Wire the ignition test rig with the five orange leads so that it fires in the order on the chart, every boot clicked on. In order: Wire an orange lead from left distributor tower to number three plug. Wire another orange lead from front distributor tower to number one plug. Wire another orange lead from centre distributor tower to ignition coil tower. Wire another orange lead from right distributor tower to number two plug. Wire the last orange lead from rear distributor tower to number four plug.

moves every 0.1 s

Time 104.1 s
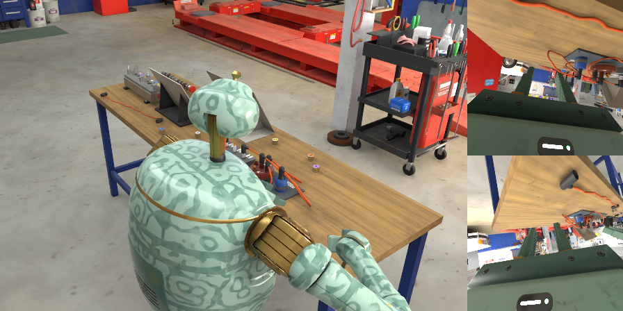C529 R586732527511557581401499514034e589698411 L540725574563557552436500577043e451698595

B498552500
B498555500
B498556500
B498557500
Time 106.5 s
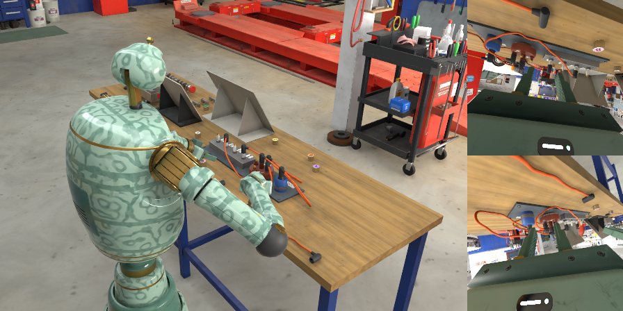C529 R525732603511557581401499514034e527698487 L478725650563557552437500577043e390698671

hold
hold
R501499498499499499509 L501500500
R502497496498497498500 L503503500
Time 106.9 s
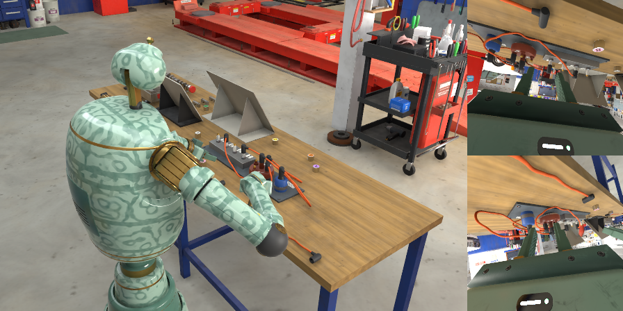C529 R525732603511558581401500514043e527697486 L478725650563557552437500577043e390698671

R507493490494491494500 L507508499
R513490482489485490500 L509513497500501500500
R518488476485480488500 L506518492
R521488473483477486500 L502523488500502500500
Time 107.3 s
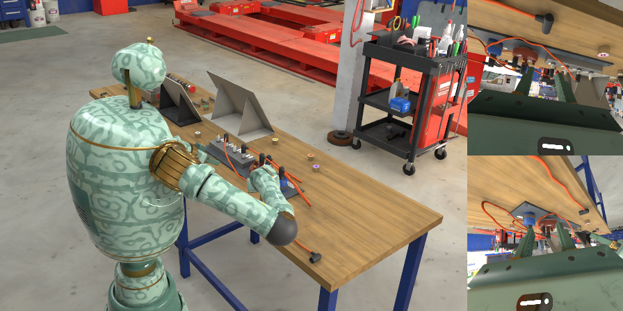C529 R529728597505566575401512497043e534684484 L481730649564557552437500578043e392701669

R522489471484474486500 L500525489e502508494
R522491470484472488500 L499526490500501500500e502507495
R522493470485471490500 L499522494500501500500
R522494470486470491500 L499516498
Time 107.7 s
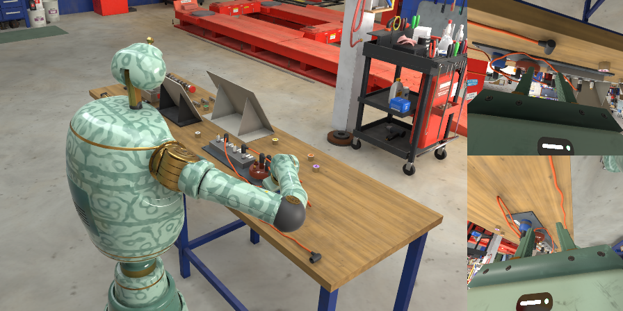C529 R540724583493584554417525450043e537671481 L482742644565557550439500579043e393704666

R521496470487469492500 L500510499
R522499470488469493500 L500504499
R523501470488468495500
R523502470489468497500
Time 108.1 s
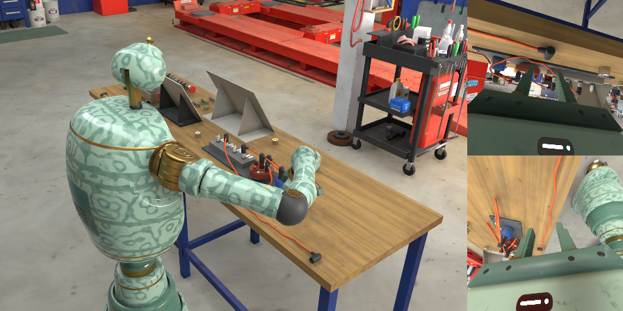C529 R550723570482593531453520414043e538668483 L482744644565557550439500579043e393705666

R522505470490468499500
R522507470490467501500
R523509469491467502500
R523511470492467504500
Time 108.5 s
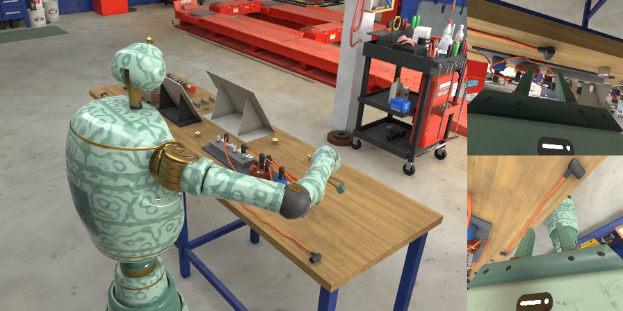C529 R560726556472596506500507400043e540668490 L482744644565557550439500579043e393705666

R523513470493467506500
R523515470493468507500
R522518472494471508500
R519521475495474508500
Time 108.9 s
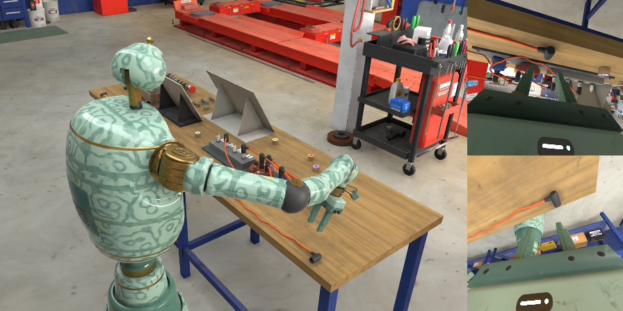C529 R569732545464592484541500409043e541671501 L482744644565557550439500579043e393705666

R512521482496482505500
R506518490497490503500
R503512496499495501500
R501506499
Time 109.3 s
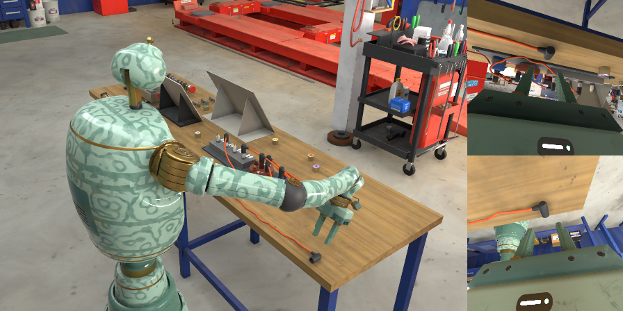C529 R574740538462588472561501421043e540676508 L482744644565557550439500579043e393705666

hold
hold
hold
R499503499 L501502502
